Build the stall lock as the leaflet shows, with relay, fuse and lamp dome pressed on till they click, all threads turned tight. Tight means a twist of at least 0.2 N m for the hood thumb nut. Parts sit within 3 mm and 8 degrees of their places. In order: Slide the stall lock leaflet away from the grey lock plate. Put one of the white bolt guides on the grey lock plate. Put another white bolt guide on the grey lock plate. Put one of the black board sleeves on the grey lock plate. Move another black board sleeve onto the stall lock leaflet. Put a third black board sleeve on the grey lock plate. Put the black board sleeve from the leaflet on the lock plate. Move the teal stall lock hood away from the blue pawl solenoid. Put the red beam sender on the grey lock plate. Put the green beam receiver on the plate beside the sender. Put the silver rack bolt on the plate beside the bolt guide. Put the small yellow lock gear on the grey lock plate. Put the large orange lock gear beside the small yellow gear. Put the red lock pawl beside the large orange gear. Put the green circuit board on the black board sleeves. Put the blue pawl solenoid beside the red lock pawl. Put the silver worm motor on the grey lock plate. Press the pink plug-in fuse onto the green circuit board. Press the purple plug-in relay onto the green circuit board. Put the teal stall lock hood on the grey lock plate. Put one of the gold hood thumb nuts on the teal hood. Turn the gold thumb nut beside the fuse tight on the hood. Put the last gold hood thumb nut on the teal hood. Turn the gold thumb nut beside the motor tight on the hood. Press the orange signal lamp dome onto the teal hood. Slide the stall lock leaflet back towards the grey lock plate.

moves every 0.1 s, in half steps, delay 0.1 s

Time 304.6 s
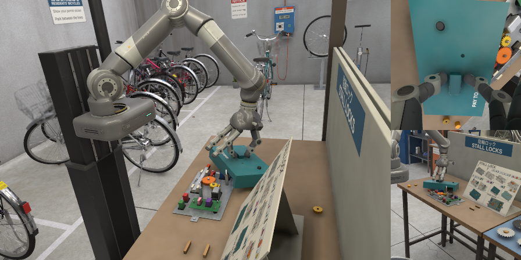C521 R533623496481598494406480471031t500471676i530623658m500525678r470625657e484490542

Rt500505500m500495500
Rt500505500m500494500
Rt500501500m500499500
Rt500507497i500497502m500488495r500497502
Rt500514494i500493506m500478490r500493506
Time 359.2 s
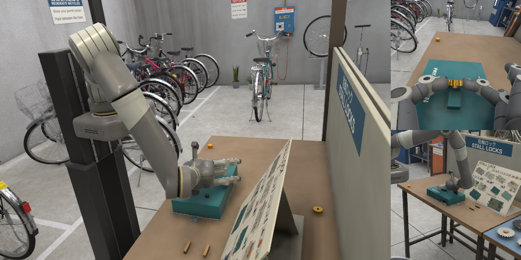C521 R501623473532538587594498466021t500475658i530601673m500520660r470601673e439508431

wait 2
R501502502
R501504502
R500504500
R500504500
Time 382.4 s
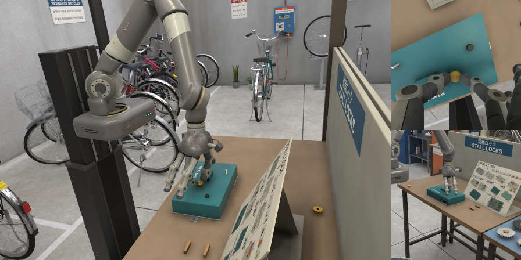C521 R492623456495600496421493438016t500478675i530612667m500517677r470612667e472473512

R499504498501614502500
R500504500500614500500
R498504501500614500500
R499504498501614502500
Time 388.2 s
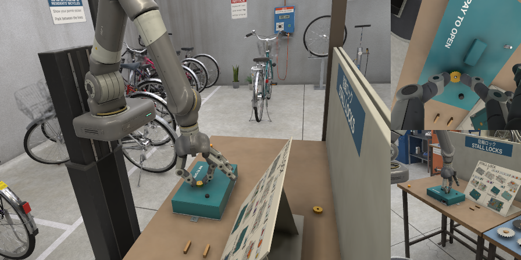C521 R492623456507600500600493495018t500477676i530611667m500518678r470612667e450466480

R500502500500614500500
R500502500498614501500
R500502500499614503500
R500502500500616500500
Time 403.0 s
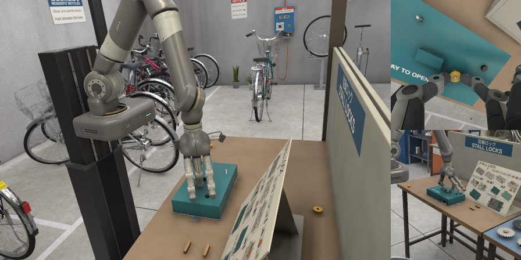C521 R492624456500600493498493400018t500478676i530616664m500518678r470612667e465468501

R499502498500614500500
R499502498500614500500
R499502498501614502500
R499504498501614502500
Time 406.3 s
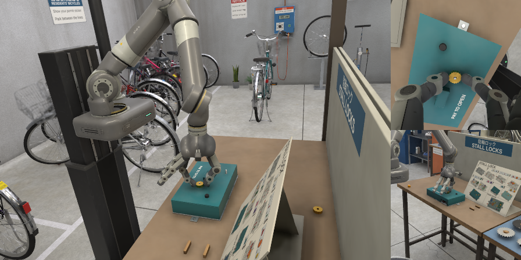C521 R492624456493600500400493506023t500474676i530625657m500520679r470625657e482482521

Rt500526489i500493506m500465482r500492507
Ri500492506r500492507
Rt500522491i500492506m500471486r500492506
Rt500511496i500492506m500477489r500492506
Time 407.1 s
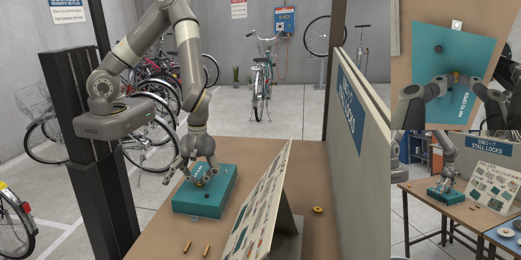C521 R492624456493600501402493521005t500486672i530607670m500514676r470609669e483483523

R500514500501540502500i500492504m500471485r500495503
R500514500501538502500
R500514500501528502500i500496502r500496502
R501514502500514500500i500497501
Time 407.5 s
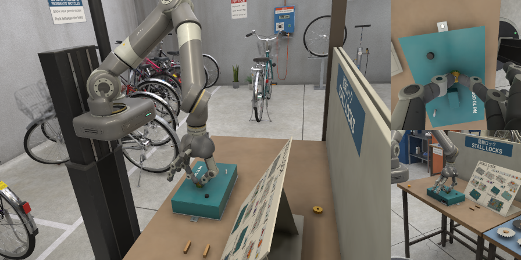C521 R492624456494600503415493553005t500486672i530598675m500514676r470604672e486487525

Rt500513494i500497501r500497501
Rr500497501
Rr500496502
R500514500501506502500r500495502
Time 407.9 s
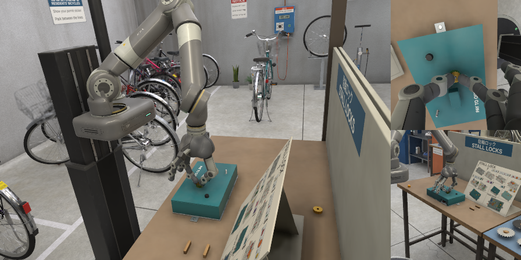C521 R492624456495600503417494555005t500486672i530594676m500514676r470599674e486487526

R500514500501516502500
R500514500501522502500
R500514500502524499500
R500514500502518499500
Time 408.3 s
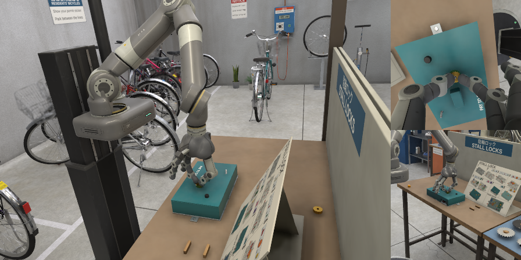C521 R492624456495600504424493565005t500486672i530594676m500514676r470595676e487488526

hold
hold
R501512502501502502500t500513495m500472485
R501510502t500507498i500508496m500481491r500508496
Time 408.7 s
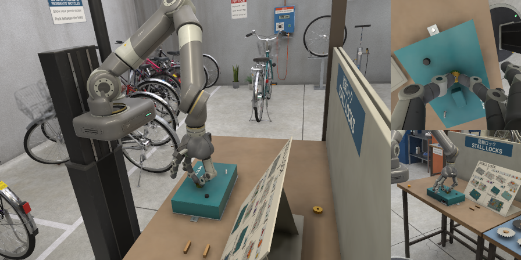C521 R491624456495600505428493569005t500486672i530594676m500514676r470595676e487489526

R501506502t500495502i500520489m500498499r500520489
R500502500500500500500t500486504i500524486m500511502r500522487
Rt500484504i500520487m500514502r500516489
Rt500482505i500513489r500513489
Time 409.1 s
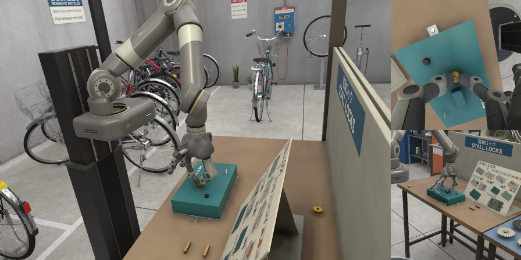C521 R491623456495600505428493569011t500483672i530615665m500518676r470614666e487489527

Rt500485504i500507494m500506501
Rt500494502
R500500500500498500500t500499500m500501501
R500500500499484498500t500502499m500501500
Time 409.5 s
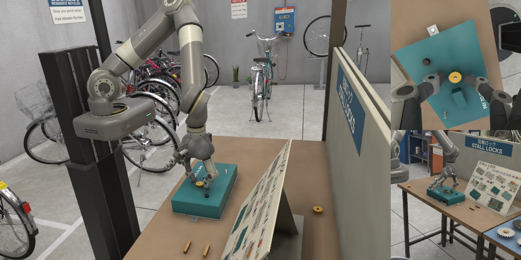C521 R492624456495600505428493569036t500467677i530625657m500527678r470624657e487489526

R501500502499470498500
R501500502499466498500
R500500500499464498500
R500500500498464497500
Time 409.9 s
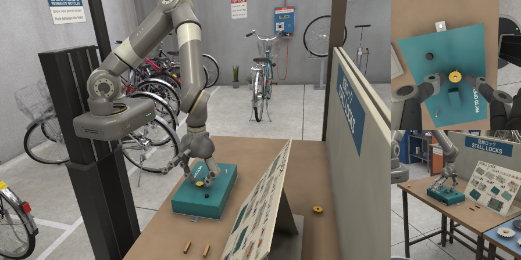C521 R492624457495600503415494552035t500469676i530625657m500528678r470624657e486487525

R500502500498464497500
R500500500499464498500
R497502499499466498500
R498504501499480498500
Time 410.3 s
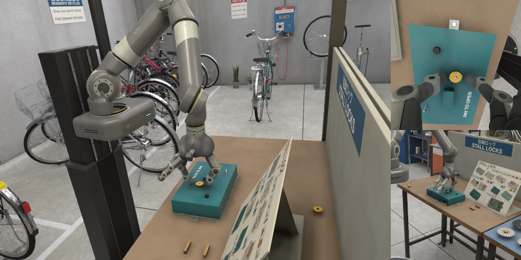C521 R492624457497600501403497526035t500469676i530625657m500528678r470624657e483483523

R500506500
hold
hold
R499502498
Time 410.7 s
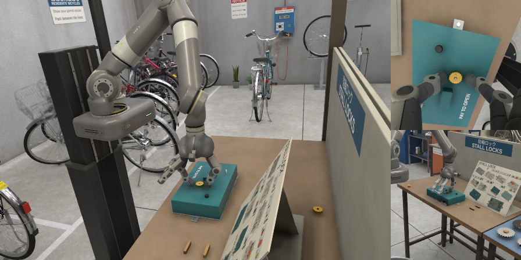C521 R492625457497600500402497521035t500470676i530625657m500528678r470624657e482482521

hold
Rt500504500m500496500
Rm500495500
Rt500505500
Rt500505500m500495500
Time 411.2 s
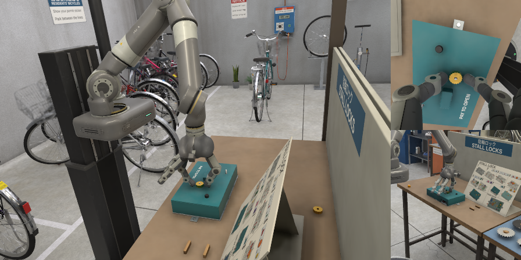C521 R492625456498600500402498521030t500472676i530625657m500525678r470624657e482482521

Rm500495500
Rt500504500
Rt500499500m500499500
Rt500506498i500497502m500489496r500499501
Rt500513495i500493506m500479491r500497503
Rt500519493i500493506m500471487r500494505
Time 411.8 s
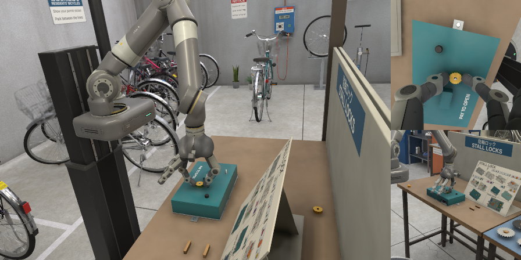C521 R492625456497600500402497521022t500476675i530623659m500520678r470624657e482482521

Ri500492506m500473488r500492506
Rt500518493i500492506m500473488r500492506
R500500500500502500500i500492506r500492506
R500500500500510500500i500492505r500492505
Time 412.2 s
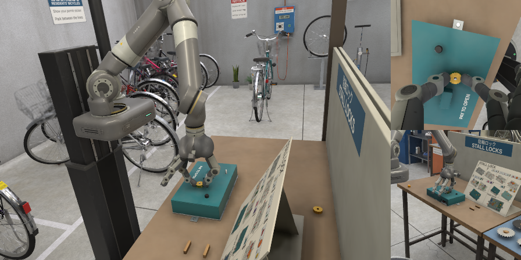C521 R492625456497600500402497521019t500477675i530613666m500519677r470616663e482482521

R500502500500520500500i500492505r500492505
R500502500500524500500i500492505r500492505
R500500500500524500500i500492505r500494504
R500500500500526500500i500493504r500494504
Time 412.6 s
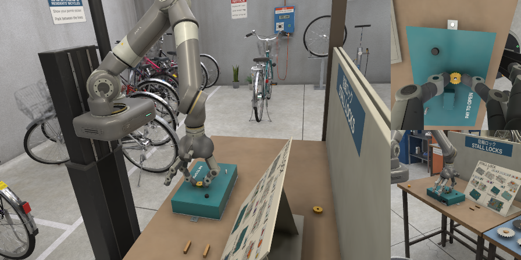C521 R492625456497600501406497535019t500477675i530604672m500519677r470606670e483484523

R500502500500526500500i500496502r500494504
R500502500500526500500i500498501r500493504
R500502500500524500500i500498501r500493504
R500502500500514500500
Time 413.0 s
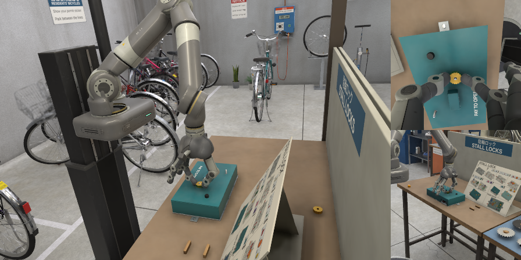C521 R492625456498600501415498552019t500477675i530599675m500519677r470599674e485486525

hold
hold
R500502500502510499500
R501502502502520499500
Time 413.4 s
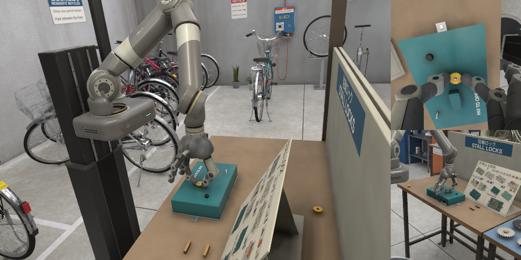C521 R492625456498600501417498556019t500477675i530598676m500519677r470595676e485486526

R500502500500524500500
R500502500500524500500
R500502500500522500500
R500502500500522500500
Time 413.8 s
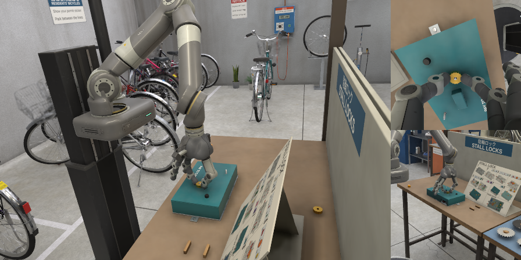C521 R492625456498600502428498570019t500477675i530598676m500519677r470595676e486488527

R500502500501524502500
R501502502501522502500
R500502500500514500500
hold
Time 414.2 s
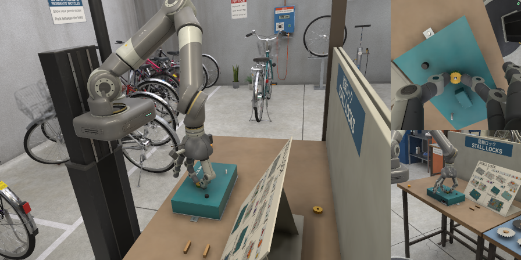C521 R492625457498600502440497580019t500477675i530598676m500519677r470595676e488490529

hold
Rt500520492m500469485
R500504500500504500500t500522491m500465483
R500504500500512500500t500523490i500499500m500464482r500499500
R500504500500522500500
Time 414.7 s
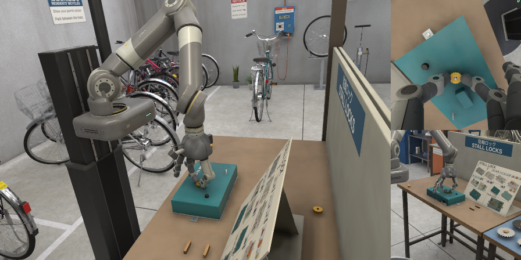C521 R492625456499600502442498582018t500478675i530598676m500519677r470595676e488490529

R500506500500528500500i500499500
R500506500500528500500i500498501
R500506500500518500500
hold
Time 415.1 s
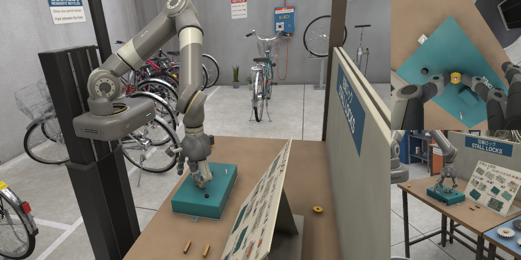C521 R492625456499600502458498591018t500478675i530596676m500519677r470594676e489492531

hold
R501504502t500517493m500472487
R501502502501494502500t500506498m500490497
R500502500501456502500t500499500m500501500
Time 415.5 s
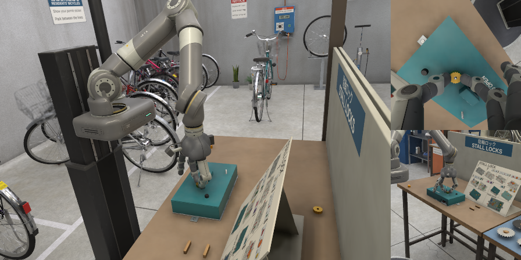C521 R492624457499600502458498591014t500479674i530595677m500516676r470594676e489492531

R502506499500416500500t500496501m500507502
R499506498500396500500t500494501m500508502
R497506499500392500500t500493501m500508502
R499506498500392500500t500492501i500515492m500510502r500514493
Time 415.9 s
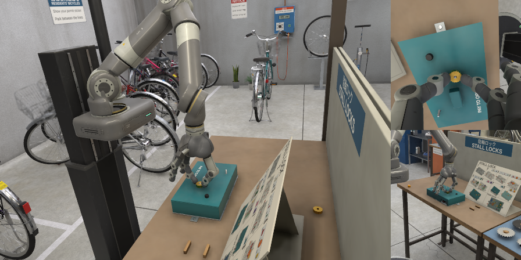C521 R492624457497600501413497549021t500476674i530595677m500521677r470594676e485486526

R500502500500400500500t500491501i500517491m500507501r500520489
R500500500500440500500t500495501i500517490m500504501r500522486
R502502499500480500500t500499501i500514490r500516489
Ri500511491r500512491
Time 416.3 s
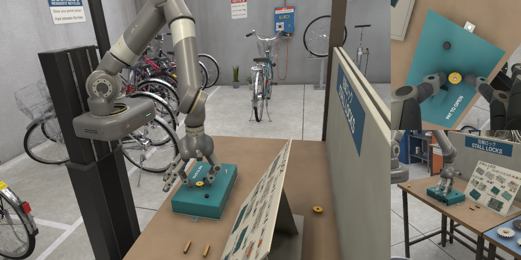C521 R491625456497600499400497494036t500469675i530610669m500528678r470612667e480480519

R500502500i500511491
Rr500504497
hold
Rt500504500m500496500r500501499
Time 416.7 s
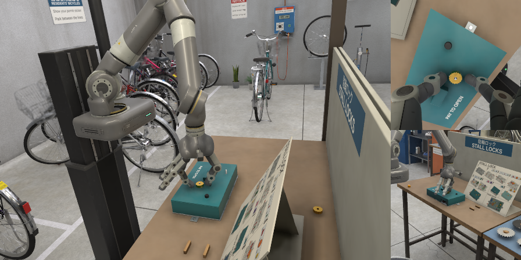C521 R492625456498600500400497493035t500470676i530624658m500528678r470624657e480480518

Rm500495500
Rt500505500m500495500
Rt500505500m500495500
Rm500495500
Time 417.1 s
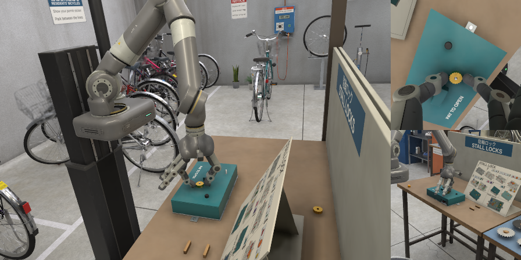C521 R492625456498600500400498493027t500473676i530624657m500523678r470623658e480479518

Rt500504500m500495500
Rt500504500m500500499
Rt500503499m500493498r500501499
Rt500511496i500496504m500480492r500498502
Rt500519492i500493506m500468485r500494505
Rt500521491i500493506m500466483r500491507
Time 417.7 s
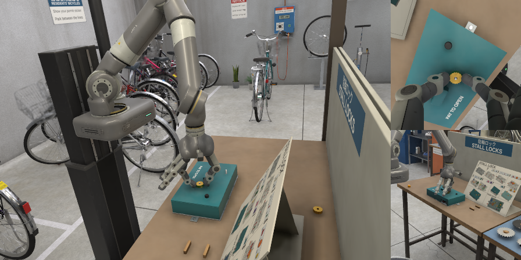C521 R492625456498600500400498493021t500476675i530624658m500520678r470622659e480479518

Rt500522491i500492506r500491507
R500502500500504500500t500521491i500492506m500467484r500494505
R500502500500526500500i500492506r500497502
R500502500500550500500i500492505
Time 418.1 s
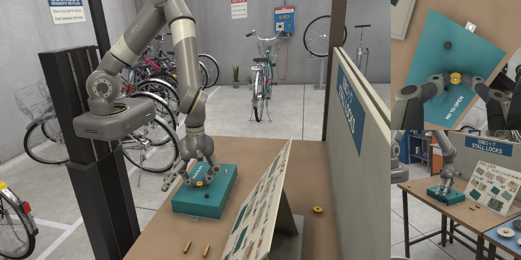C521 R492625456497600500400497493019t500477675i530616665m500519677r470611669e480480518

R500502500500560500500i500492505r500498501
R500502500500564500500r500497502
R500502500501564502500i500494503r500497502
R502504506503560501500t500520492i500495503r500496502
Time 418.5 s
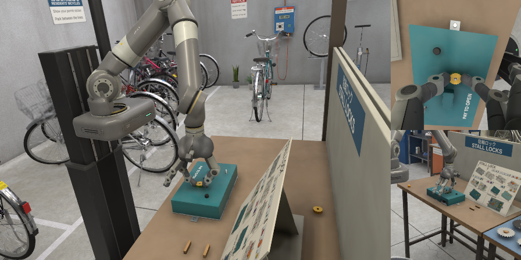C521 R491625456498600500406498534018t500478675i530605671m500519677r470607670e483483522

R503504508500538500500i500495502m500467484r500498501
R503506505500514500500i500496502
Rt500514495m500477490r500498501
R504512500
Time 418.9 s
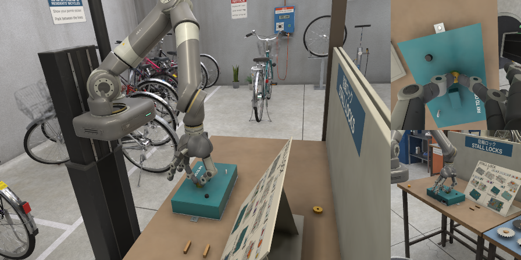C521 R491624457498600501419498558005t500485672i530599675m500513675r470604672e485486526

Ri500499500m500477490r500499500
R504506500t500504499i500506496m500485494r500506496
R504502500500496500500t500493502i500517490m500501500r500514491
R504502500500470500500t500486504i500521487m500512502r500516489
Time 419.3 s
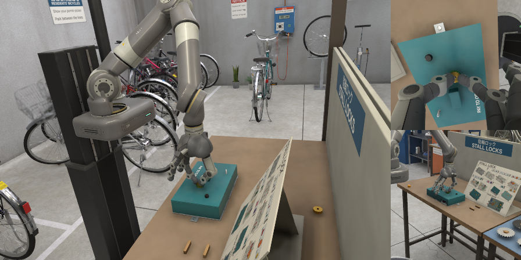C521 R491624456498600501419497558005t500485672i530598675m500513676r470603672e485486526

R504502500499440498500t500484504i500516489m500515502r500515489
R504504500501428497500t500483505i500513490m500515503r500511491
R502504499500430500500t500490502m500507501
R500502500500456500500t500498500m500501500
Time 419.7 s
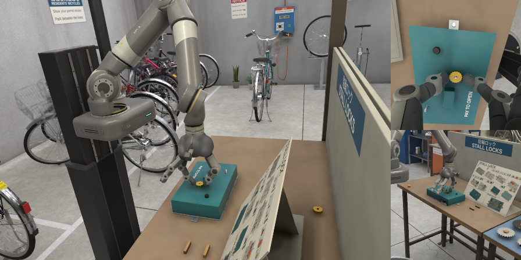C521 R492624456498600500405498531027t500474675i530618662m500524677r470620661e482482522

Rm500499500
R500502500
Rt500502500
hold
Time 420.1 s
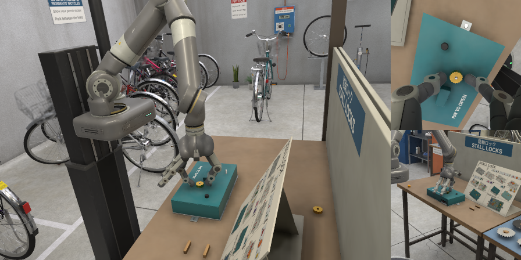C521 R492624456498600500400498505035t500469676i530625657m500527678r470624658e480480519

Rt500501500
Rt500504500m500496500
R500504500t500505500m500495500
R500506500t500505500m500495500
R500504500t500505500m500495500
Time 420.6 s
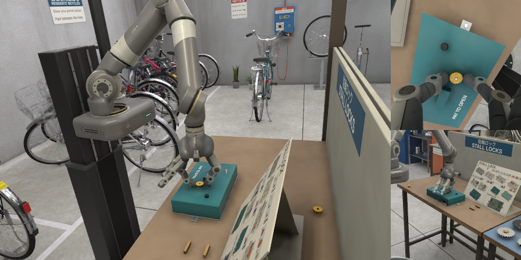C521 R492625456498600500400498505027t500474676i530625657m500524678r470624658e481480519

R497506499t500505500m500499500
Rt500505500
R498506501t500505500m500500499
Rt500505500
Rt500502499m500495498
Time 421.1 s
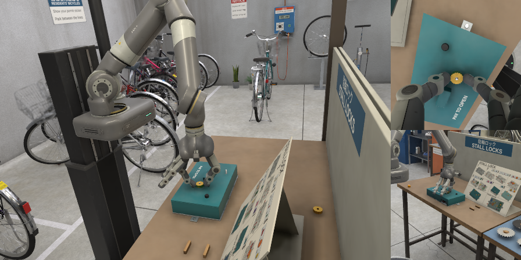C521 R492625456499600500400499505023t500478676i530625657m500525678r470624658e480480519

Rt500506498i500498502m500486496r500499501
Rt500516493i500495504m500471488r500496503
R497508502501502502500t500527487i500492507m500457478r500493506
R498506501501514502500t500531484i500492506m500453473r500492507
R498506501499526503500i500492506m500453473r500492506
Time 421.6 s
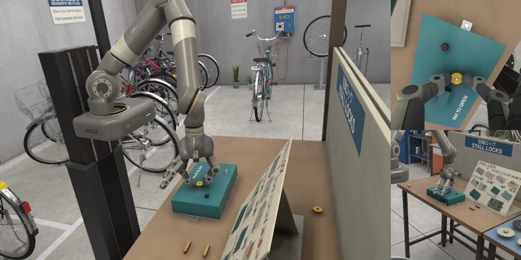C521 R492625456499600500400499507019t500479675i530619662m500521677r470619662e481480519

R498506501499532503500i500492506r500491506
R498506501501534502500i500492505r500494504
R497506499501534502500i500492505
R498506501501532502500i500492505
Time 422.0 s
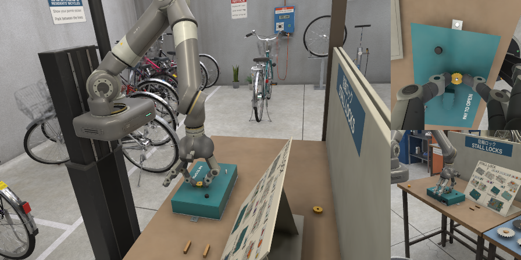C521 R492625456499600500404499529018t500480674i530609669m500521677r470605672e482482521

R500506507501520502500i500492505
hold
hold
R500502507t500522490i500499500m500463482r500503498
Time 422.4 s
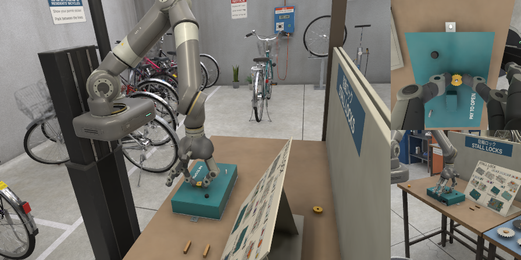C521 R492625455498600500408499540017t500481674i530601674m500521677r470604673e484484523

R500500507500500500500t500508497i500501499m500486495r500501499
R500498507t500499500i500502499m500501500r500501500
R500494507503500501500t500498500m500502500
R502482506t500497500m500503500
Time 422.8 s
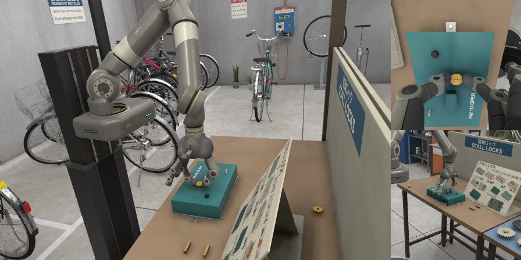C521 R492625456499600500408499539021t500478675i530601674m500522678r470603674e483484523

R499474503t500497500m500504500r500501499
R498482501t500494500i500511493m500505500r500510493
R500494500t500494501i500514491r500514490
Rt500495501i500514491r500516488
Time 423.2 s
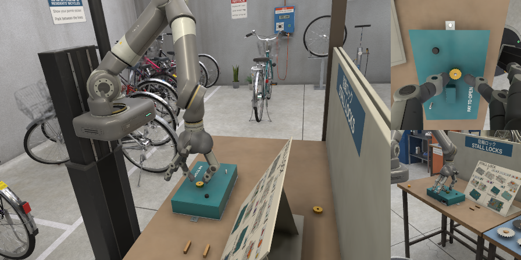C521 R492621457498600501408498539029t500474675i530607671m500527678r470608670e481481524

Rt500496501i500511491r500512490
R500498500t500498501i500508493r500508493
R500482500i500508493
R500466500i500509492r500503498
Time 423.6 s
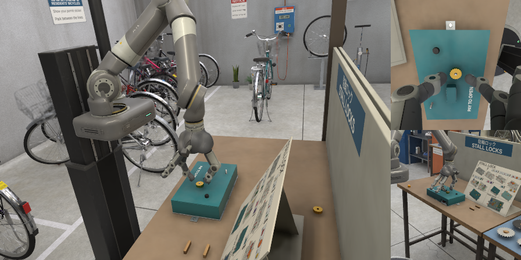C521 R492620456498600501408498539035t500470676i530617664m500528678r470622659e481481524

R498460501499500498500
R497464499498500497500
R500478500
hold
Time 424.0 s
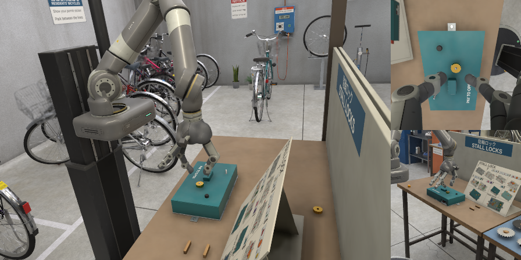C521 R492612456500600500408500539035t500470676i530622659m500528678r470625657e476476527

hold
hold
Rm500500501
Rt500491503m500509503
Rt500471507m500529506
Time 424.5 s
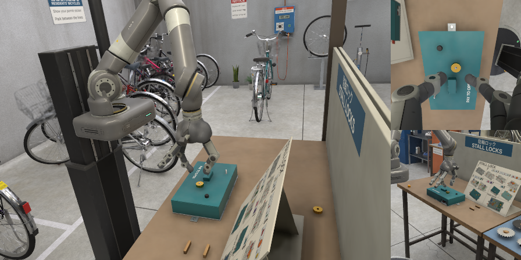C521 R492612456500600500408500539036t500470676i530622659m500529678r470625657e475476527

Rt500451504m500547503
Rt500447497m500551497
Rt500461494m500537494
Rt500478493m500519495
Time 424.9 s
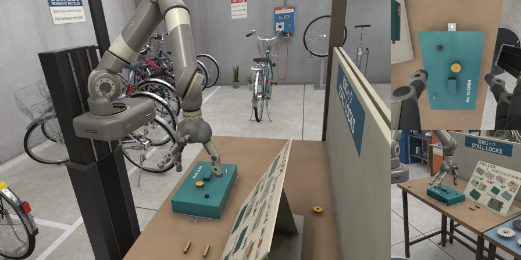C521 R492612456500600500408500539133t500423681i530622659m500578682r470625657e475476527

hold
Rt500495498
Rt500497499 B500500501
B503500509
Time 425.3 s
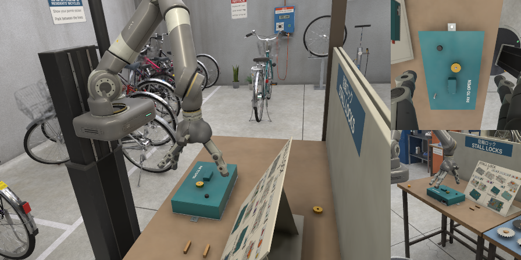C521 R492612456500600500408500539153t500408676i530622659m500590678r470625657e475476527

B507500525
B512500542
B516501554
R501500502 B519501563
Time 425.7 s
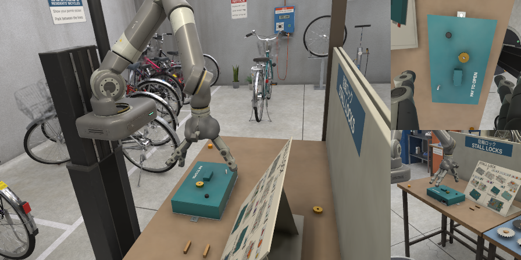C521 R499612462500600500405500533153t500407676i530623659m500590678r470625657e477476531

B519501565
R501500502 B518501564
B516501557
B514501545
